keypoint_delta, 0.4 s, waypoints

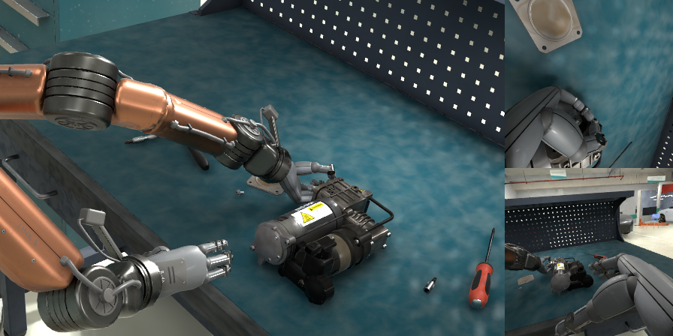R -23 697 865, 2 51 86, 98 -18 8, 81, tips 13 -10 103, 18 89 104, 3 90 105, -11 90 102. L 223 808 1232, 100 -1 9, 2 -97 -25, 2, tips 15 -26 90, 16 -44 91, 6 -37 59, -8 -35 52. Camera 874, 5 54 84, 100 -9 0

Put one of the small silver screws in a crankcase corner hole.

R500500501 L502509503498484496501474496t500498499i500501500m500500500r500500500
